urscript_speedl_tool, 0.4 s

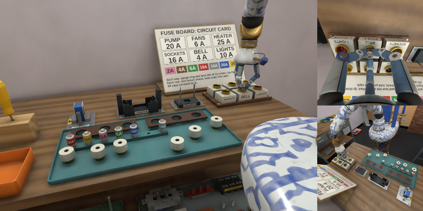R 329 300 807, -1 100 -1, -98 -1 21, 17, tips 0 -17 146, 13 8 145, -15 8 146. Base. Camera 371, -2 43 90, 100 4 0

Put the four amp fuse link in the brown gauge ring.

speedl(in_tool([0.000, 0.000, 0.000, 0.00, 0.00, 0.00]), a=5)
rq_move(222)
set_thumb([0.000, -0.028, 0.012])
set_index([0.021, 0.014, 0.010])
set_middle([-0.027, 0.024, 0.015])
set_base([0.000, 0.000, 0.000])
